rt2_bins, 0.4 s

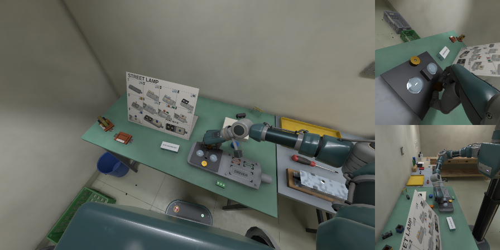R 425 -42 895, 5 2 -100, -10 99 2, 13, tips 18 28 106, 17 67 108, 7 45 69, -10 42 62, -21 41 56. Base. Camera 124 11 1510, 56 12 -82, 20 -98 0

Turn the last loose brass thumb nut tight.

0 128 128 128 128 128 128 228 115 131 128 139 124 128 128 128 128 128 128 128 128 128 128 128 128 128
